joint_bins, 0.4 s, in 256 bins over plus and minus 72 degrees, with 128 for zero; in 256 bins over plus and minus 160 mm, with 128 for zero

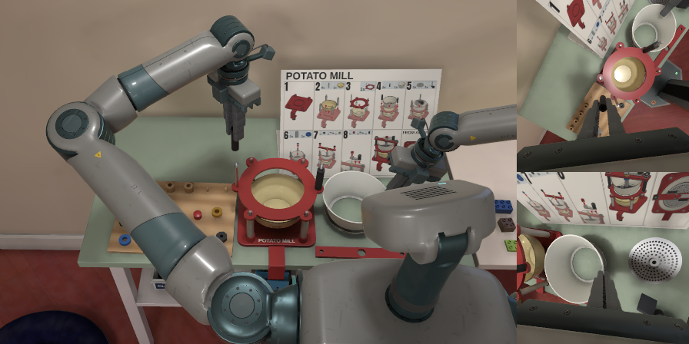R joints 113 35 -126 118 -76 44 -110, 528 -100 71, 0 32 -95, 1 -95 -32, 2. L joints 108 50 -87 106 105 -101 9, 563 284 260, 1 0 -100, -75 -66 0, 16. Torso joints 615. Base. Camera -299 214 1131, 65 1 -76, 3 -100 1

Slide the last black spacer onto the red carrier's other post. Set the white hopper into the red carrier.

128 128 128 128 128 128 128 0 130 131 130 139 132 128 136 15 128 128 128 128
